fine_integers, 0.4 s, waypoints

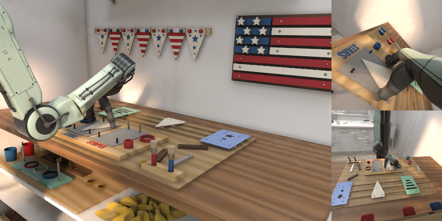R 452 287 49, 9 8 -99, -43 90 3, 103, tips 19 -5 149, 31 115 150, 8 118 150, -13 48 78. Base. Camera 159 -825 380, 45 86 -24, 89 -45 2
45204,28738,4857,-6701,29543,895,10282,1911,-550,14881,3051,11512,15003,841,11772,14990,-1328,4834,7781,0,0,0

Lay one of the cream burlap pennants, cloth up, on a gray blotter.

45437,28689,5639,-6702,29547,917,10406,2018,-616,14873,3052,11719,15003,838,11687,14991,-1329,4839,7937,-17,0,0
